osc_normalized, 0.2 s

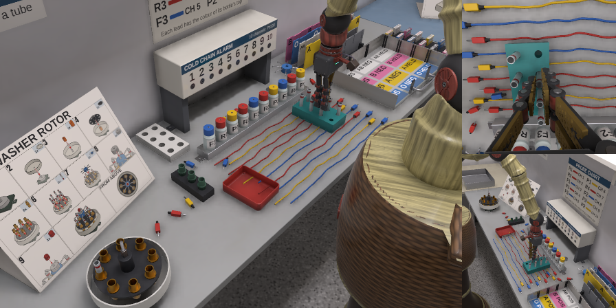R 344 -458 86, -1 -1 -100, 35 94 -1, 9. Base. Camera 175 729 871, 29 -70 -65, -93 -38 0

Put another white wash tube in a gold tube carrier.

[0.020, 0.055, 0.187, 0.000, 0.000, 0.000, 1.00, 0.000, 0.000, 0.000]
